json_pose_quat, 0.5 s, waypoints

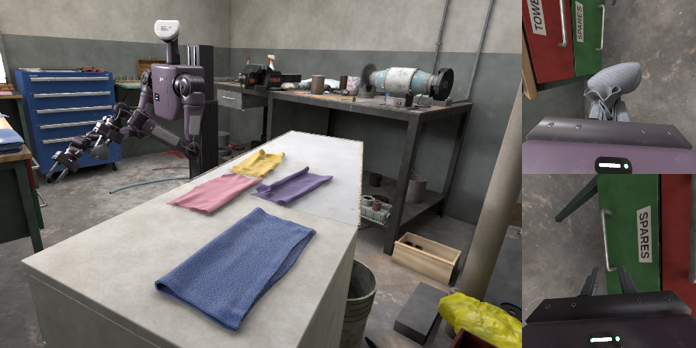R 657 -66 585, 72 26 -64, 66 1 75, 34. L 509 164 744, 58 0 -82, -81 -1 -58, 16. Base. Camera 875 1624 1160, -63 -70 -34, -75 66 4
{"right": {"position": [0.657, -0.066, 0.585], "rotation": [0.205, 0.599, 0.679, 0.372], "gripper": 0.034}, "left": {"position": [0.509, 0.164, 0.744], "rotation": [0.215, -0.678, 0.669, -0.215], "gripper": 0.016}, "base": [0.000, 0.000, 0.000]}

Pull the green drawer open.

{"right": {"position": [0.657, -0.067, 0.576], "rotation": [0.204, 0.599, 0.679, 0.372]}, "left": {"position": [0.509, 0.164, 0.735], "rotation": [0.215, -0.678, 0.669, -0.216], "gripper": 0.014}}
